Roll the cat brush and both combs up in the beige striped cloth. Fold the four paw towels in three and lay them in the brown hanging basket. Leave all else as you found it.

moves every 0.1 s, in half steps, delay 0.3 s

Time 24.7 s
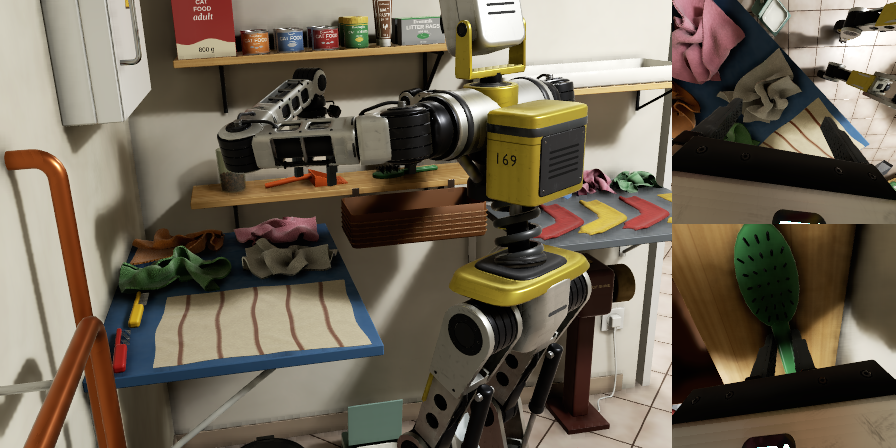C518 R549624748497599510471490595022e599567689 L483595623500600500564500423110e454561560

R501474493
R501466493
R500468491
R499468494
R501470488
R505474463497496499500
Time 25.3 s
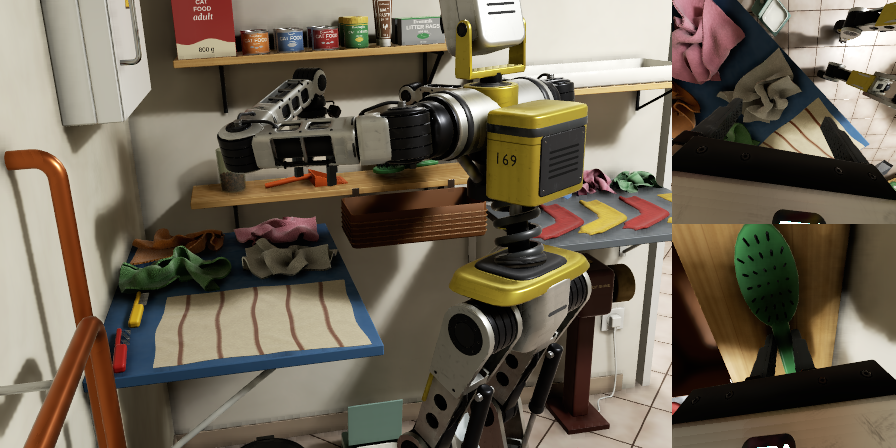C518 R549619746497599510470490595022e601564690 L483595623500600500564500423110e454561560

R509476435496492500500
R510478423496490500500
R510480419495490498500
R510482419495492498500
R508482420495492498500
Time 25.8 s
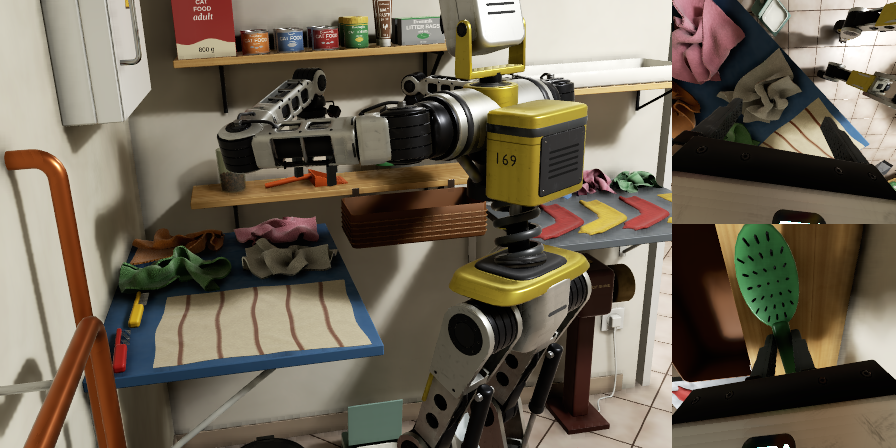C518 R551611734497600508466491594022e613562691 L483595623500600500564500423110e454561560

R500482421495488498500
R492484423495486498500e511490500
R488486422495486498500
R488486422497486499500
R488488422497484499500
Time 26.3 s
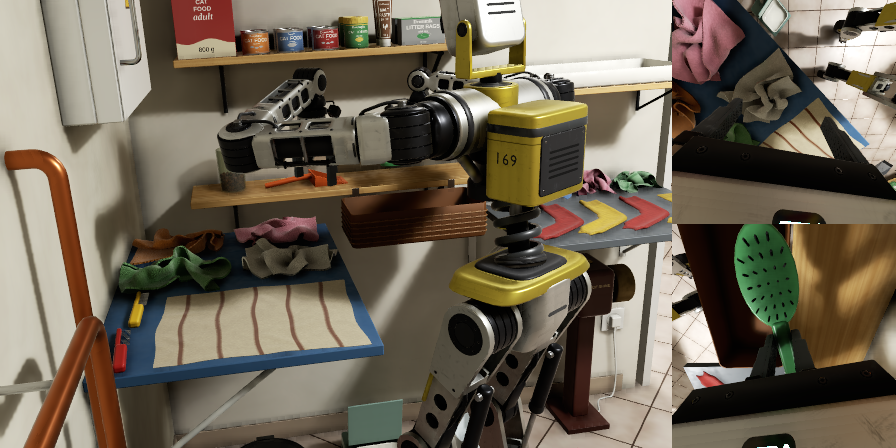C518 R552607715498600505458495590022e620562690 L483595623500600500564500423110e454561560

R488486422496484500500
R486486423495484498500
R486486423497486497500
R488486422497486499500
R490486428497486499500
